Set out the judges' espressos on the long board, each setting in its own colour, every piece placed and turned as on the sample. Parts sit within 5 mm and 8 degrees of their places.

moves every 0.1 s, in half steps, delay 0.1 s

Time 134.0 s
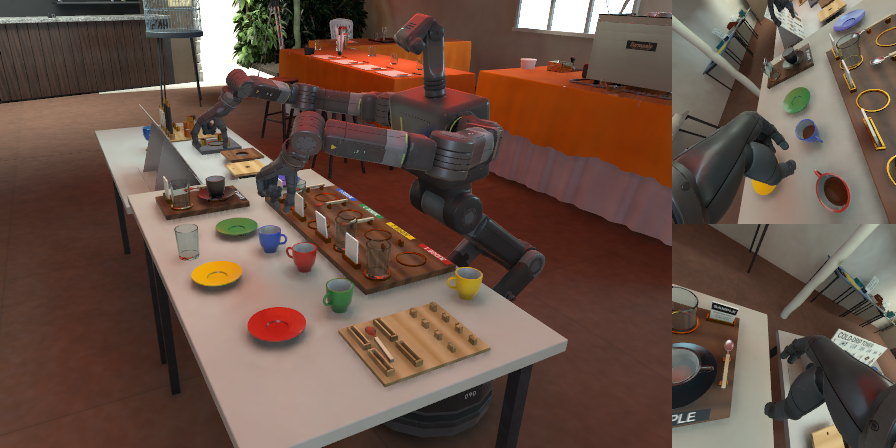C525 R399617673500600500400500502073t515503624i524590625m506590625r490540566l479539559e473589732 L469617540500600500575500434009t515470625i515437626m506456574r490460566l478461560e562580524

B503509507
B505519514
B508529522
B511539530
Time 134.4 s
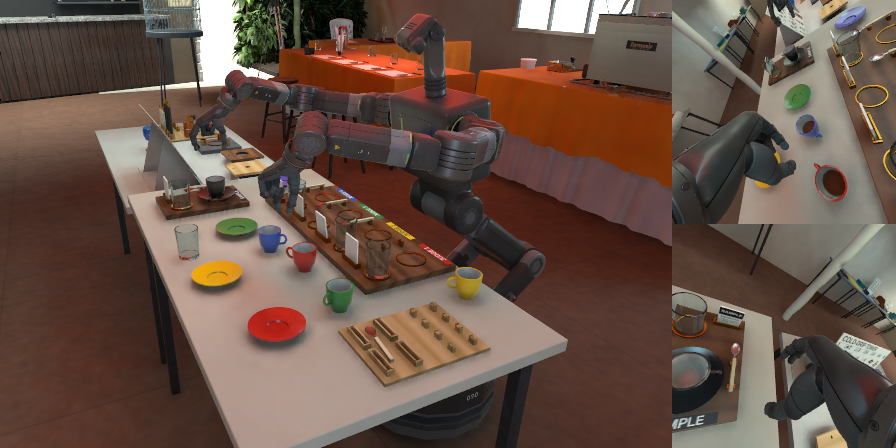C525 R399618666501600499400501500073t515503624i524590625m506590625r490540566l479539559e472589725 L472617535500600500577500436009t515470625i515437626m506456574r490460566l478461560e565580520

B513547536
B514553541
B515558545
B516562548
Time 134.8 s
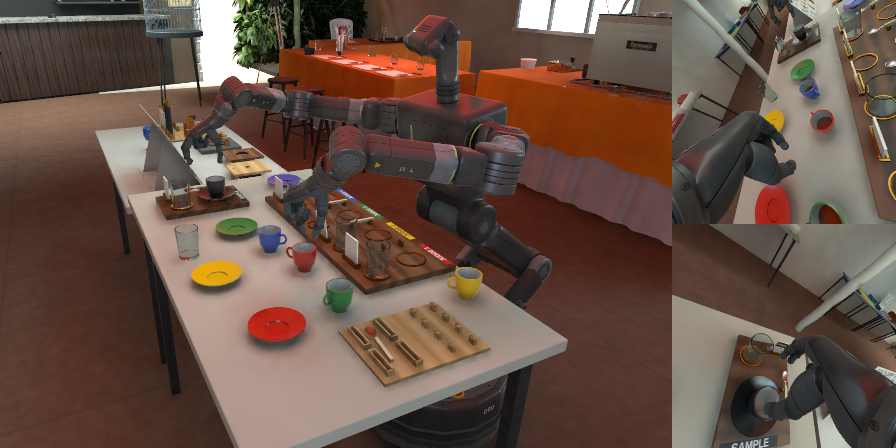C525 R404618625500600500401500489073t515503624i524590625m506590625r490540566l479539559e470589693 L490618503500600500583500444009t515470625i515437626m506456574r490460566l478461560e584581499

B517565550
B517565550
B517565550
B516561548
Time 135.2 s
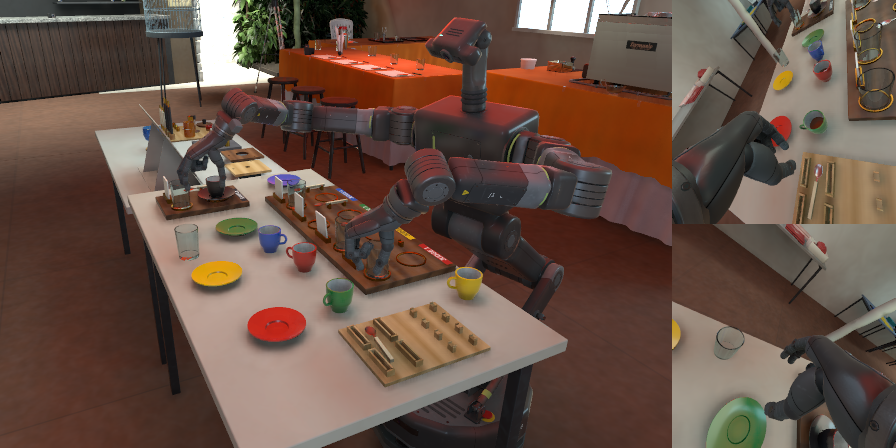C525 R417618571500600500403500475073t515503624i524590625m506590625r490540566l479539559e473589648 L521618462500600500591500458009t515470625i515437626m506456574r490460566l478461560e615580473

B515558545
B514553541
B513546536
B511538530
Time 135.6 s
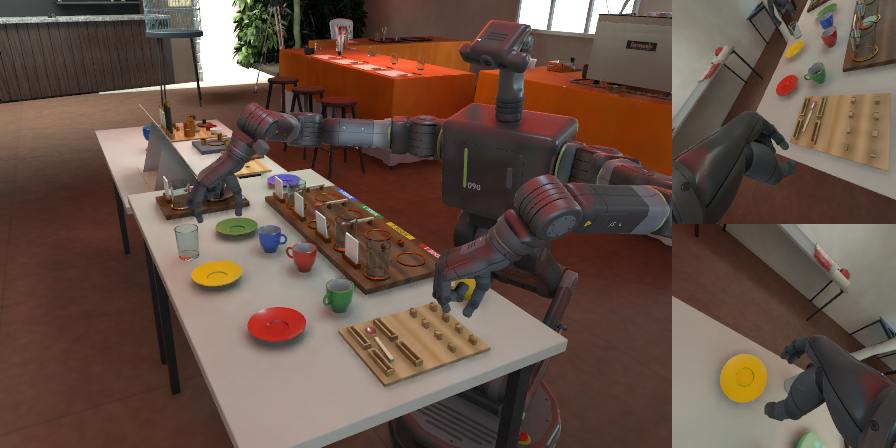C525 R435617528500600500407500463073t515503624i524590625m506590625r490540566l479539559e481589607 L551618433500600500595501469009t515470625i515437626m506456574r490460566l478461560e646580453

B508529522
B505519514
B502509507
hold
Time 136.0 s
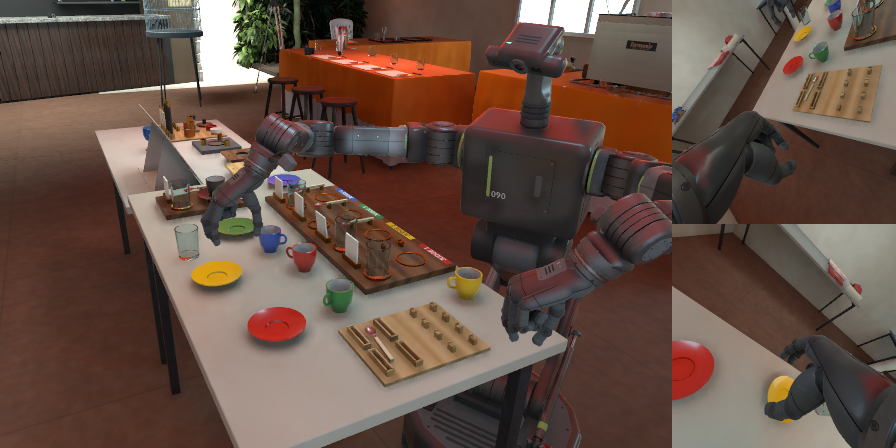C525 R450617499500600501411500455073t515503624i524590625m506590625r490540566l479539559e488589586 L574618414499600501597501477009t515470625i515437626m506456574r490460566l478461560e663580444

hold
hold
hold
hold
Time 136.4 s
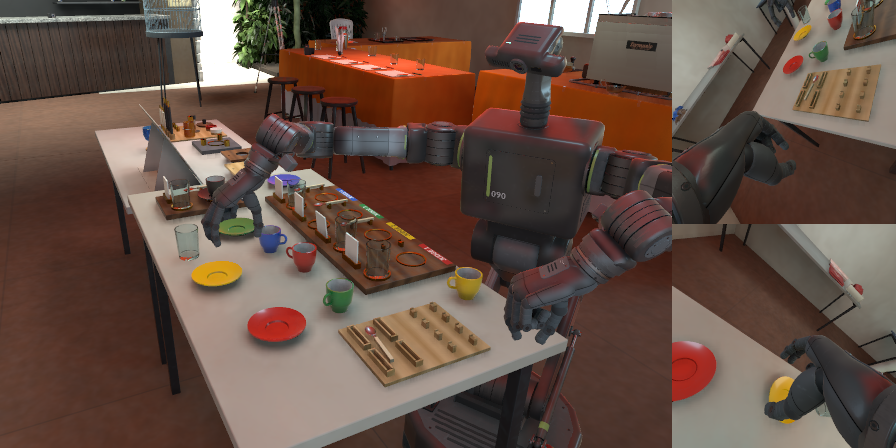C525 R450618499500600500411500455073t515503624i524590625m506590625r490540566l479539559e488589586 L574617415500600500597500477009t515470625i515437626m506456574r490460566l478461560e663580444

hold
hold
hold
hold
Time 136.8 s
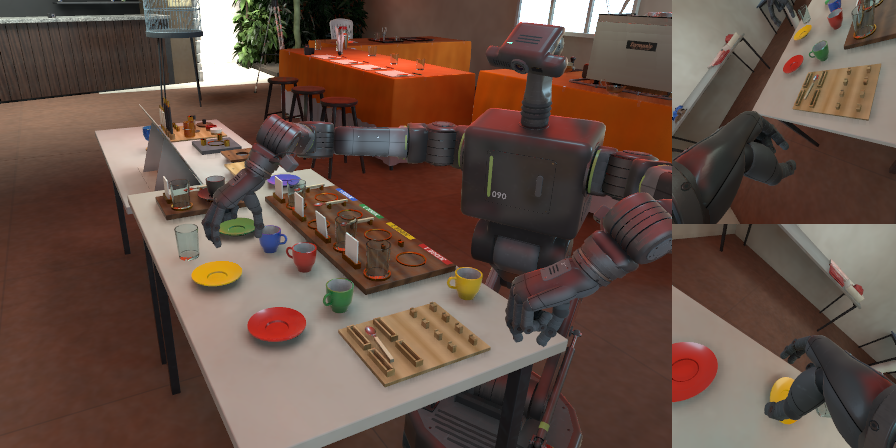C525 R450617498500600500411500455073t515503624i524590625m506590625r490540566l479539559e488589585 L574618414500600500597500477009t515470625i515437626m506456574r490460566l478461560e663580444

Rt500498500i499503500m500492498
Rt500493500i496509500m499470486
Rt500488499i494513499m499459468
Rt500488498i493511498m500465457
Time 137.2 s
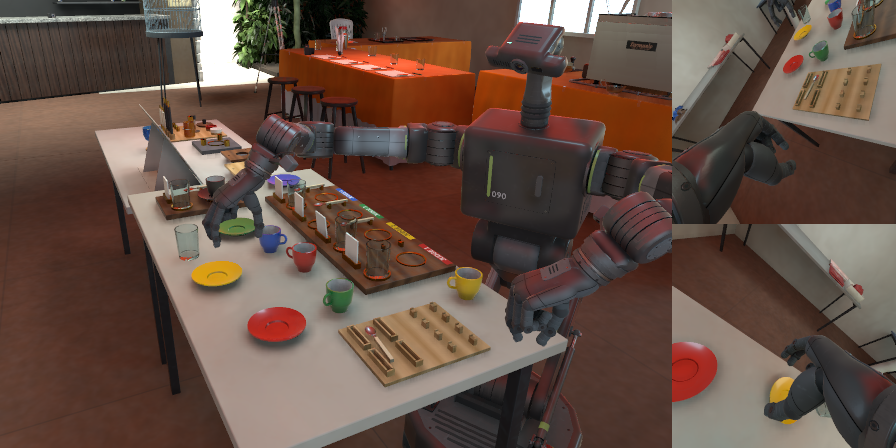C525 R450617499500600500411500455071t515500625i522594626m506578622r490540566l479539559e488589585 L574617414500600500597500477009t515470625i515437626m506456574r490460566l478461560e663580444

Rt500492499m501483468
Rm501495482
Ri499501500m501499492
hold
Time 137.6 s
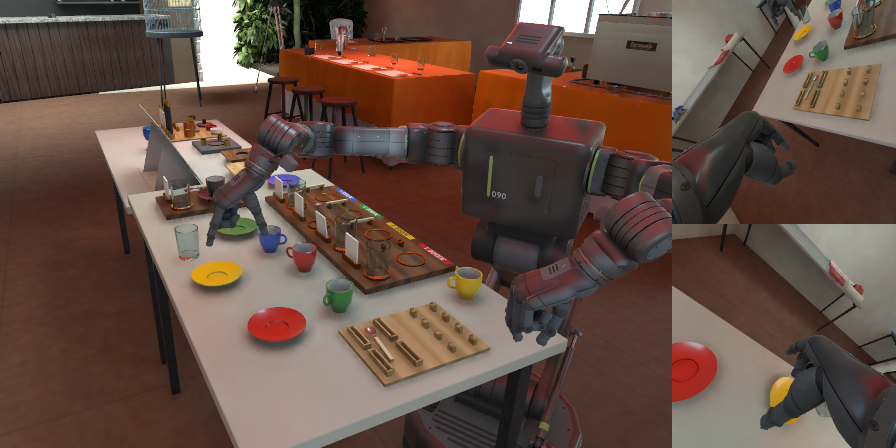C525 R450617499500600500411500455072t515488623i516605624m506544579r490540566l479539559e488589585 L574617414500600500597500477009t515470625i515437626m506456574r490460566l478461560e663580444

hold
hold
R512500498t500508501i500496501
R523504492t500513501i500491502
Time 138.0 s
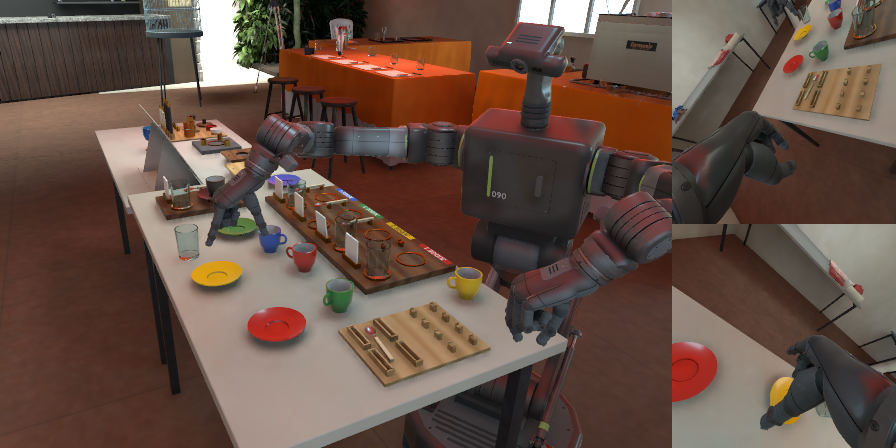C525 R450618499500600500411500455071t515489623i515606624m506544574r490540566l479539559e488589585 L574617414500600500597500477009t515470625i515437626m506456574r490460566l478461560e663580444

R541510484t500515501i500489502
R557514478t500512500i500487500
R577522471499500502500t500512500i500489500
R590526466t500513500i500490500
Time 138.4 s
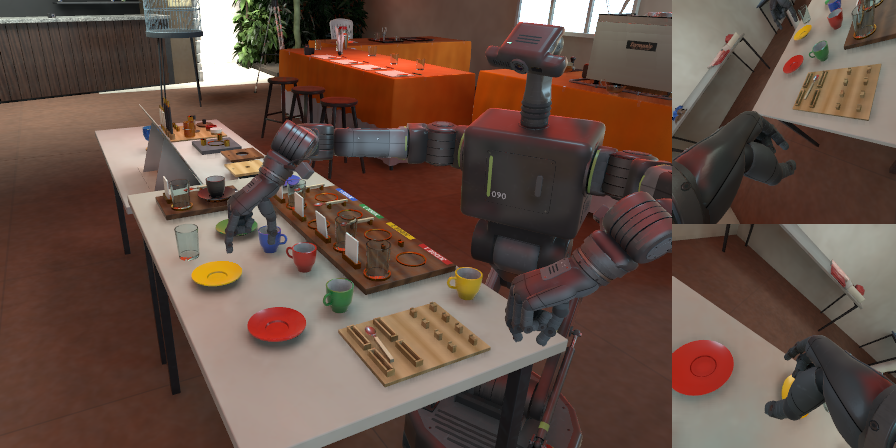C525 R459620495500600500411500455047t515506624i515590626m506544574r490540566l479539559e488590584 L574617414500600500597500477009t515470625i515437626m506456574r490460566l478461560e663580444

R595528464499500502500t500513500i500489500
R596528462499500502500t500511500i500489500
R598528462499498502500t500509500i500489500
R598528462499498502500t500508500i500488500
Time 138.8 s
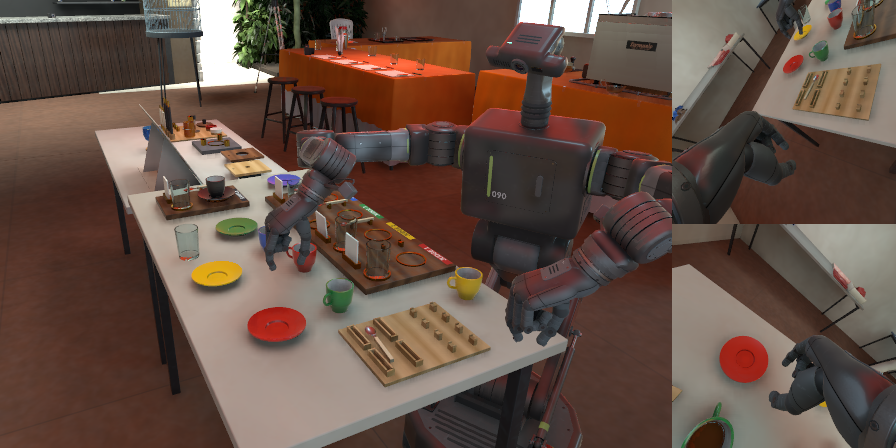C525 R480627487498600499411498455025t515520625i515577626m506544574r490540566l479539559e488592577 L574617414500600500597500477009t515470625i515437626m506456574r490460566l478461560e663580444

R597530464499500502500t500509500i500487500
R597532464499500502500t500502499i500495499
R592534465t501508498i501491498m500500498r500500498l500501498
R591536464497498501500t500503500i500498500m499500500r500500501l500501500
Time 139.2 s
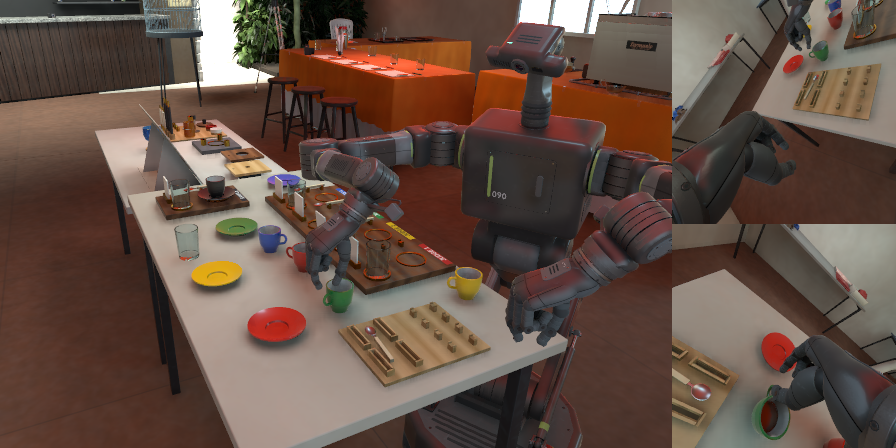C525 R500634479497600498411496454012t515528624i515565625m506543574r490540566l479539559e491595565 L574617414500600500597500477009t515470625i515437626m506456574r490460566l478461560e663580444

R577536471t500502500i500497500m499500500r500500501
R559534479499500502500t500504499i500495499m500500499r500500499l501500499
R532530490t500499500i499500500m500500501r500501500l500499501
R514522497t500502499i500497499m501500500r500500499l500499500
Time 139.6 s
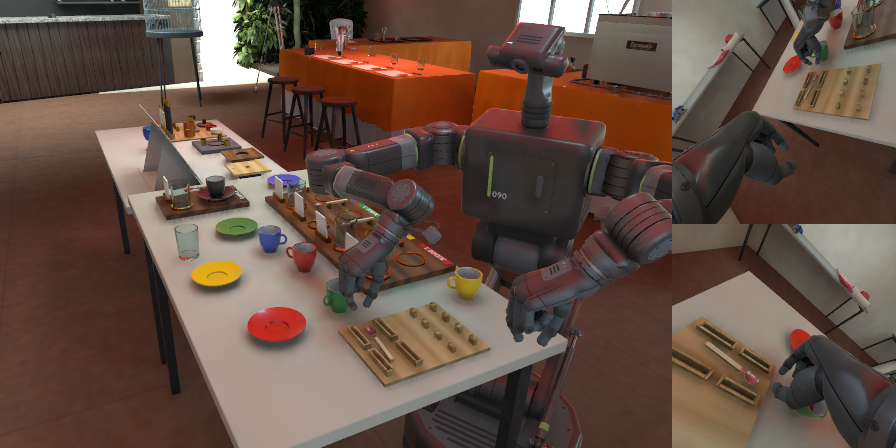C525 R515642472495600498411495454004t516533623i516560624m506543573r490540565l479540558e496599553 L574618414500600500597500477009t515470625i515437626m506456574r490460566l478461560e663580444

R502510501t499498501i499503501m500500501r500500501l500500501
hold
hold
R501498503i500501500
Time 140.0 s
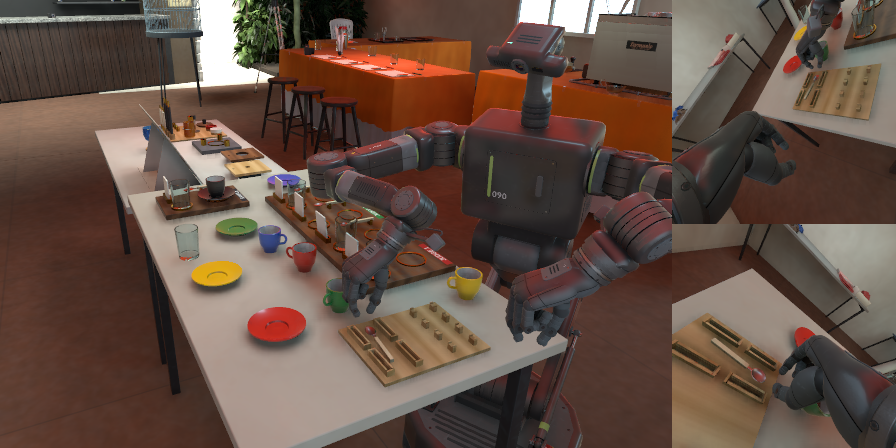C525 R515644472495600498411495454007t515531624i515562625m506543574r490540566l479539559e497601552 L574617414500600500597500477009t515470625i515437626m506456574r490460566l478461560e663580444

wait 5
R500500500t500505500i500496500
hold
R502506501t500505500i500496500
R502510501500502500500t500504500i500496500
R502514501t500504500i500496500
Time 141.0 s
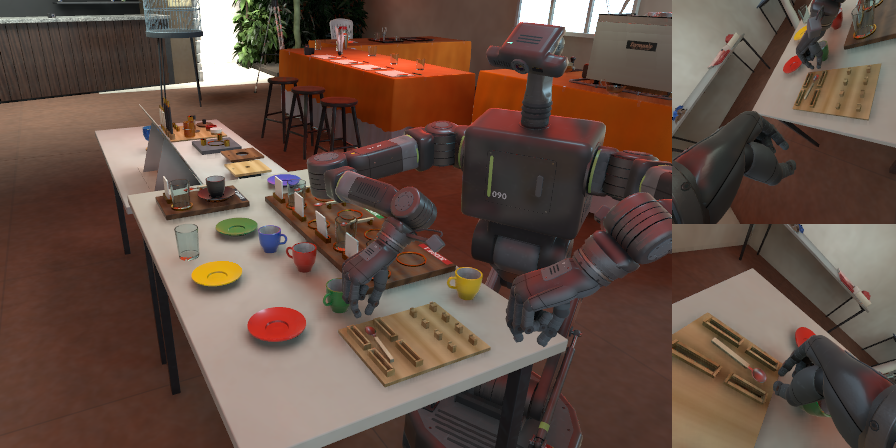C525 R515645472495600498411495454001t515535624i516558625m506543574r490540566l479539559e497601552 L574618414500600500597500477009t515470625i515437626m506456574r490460566l478461560e663580444

R500516500t500504500i501495500
R499514502t500504500i501495500
R501508503t500504500i501496500
R502504501t500504499i500496499
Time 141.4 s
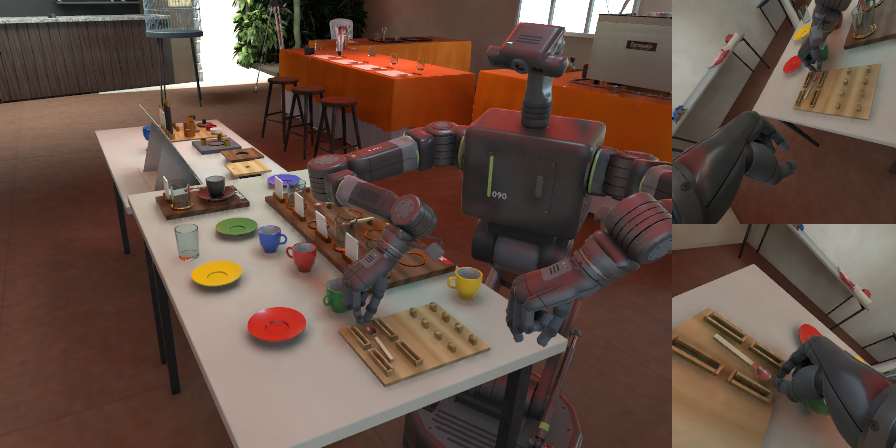C525 R515649472496600498411495455000t515540624i517554626m506543574r490540566l479539559e497603552 L574618414500600500597500477009t515470625i515437626m506456574r490460566l478461560e663580444

R503500497t501509497i501490497m500500498r500500498l500500498
R506498492i501491497m500500497r500500497l501500497
R508498486t500505498i501495498m500500497r500500497
R510498480m500500497r500500497l501500498
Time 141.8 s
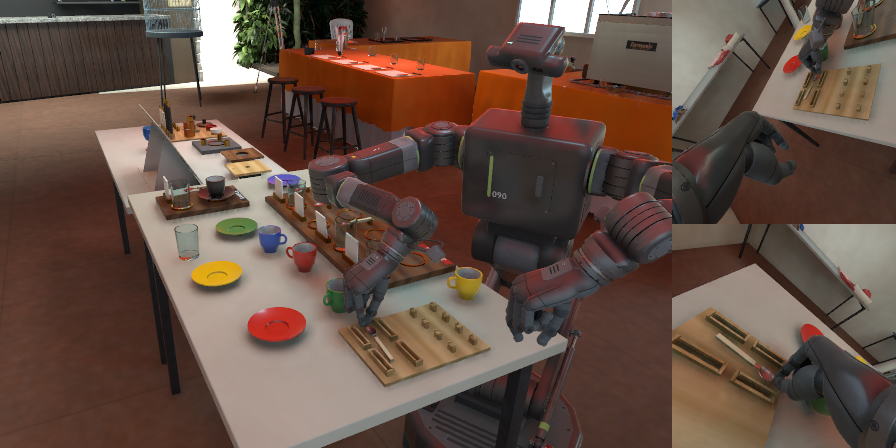C525 R516649471495600498411495455000t515541624i516552626m506543573r490540565l478539558e498603551 L574617414500600500597500477009t515470625i515437626m506456574r490460566l478461560e663580444

R514498476t500504499i500499500r500501498l500501499
R515498474t500504499i500501500m500500501r500501500l500500501
R516498472m500500502r500500502l500500502
R517496470t501508498i501495498
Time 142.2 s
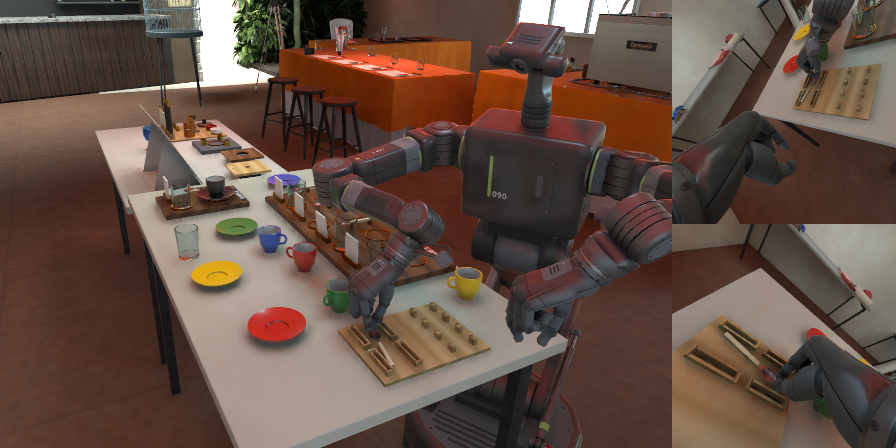C525 R519650466496600498411495455000t515540625i517551625m506543570r490541562l479540556e501603545 L574618414500600500597500477009t515470625i515437626m506456574r490460566l478461560e663580444

R517496468t501507498i501497499
R517498468t501504499i500501500
R517498470m500500501r500500501l500500501
R516498472m500500502
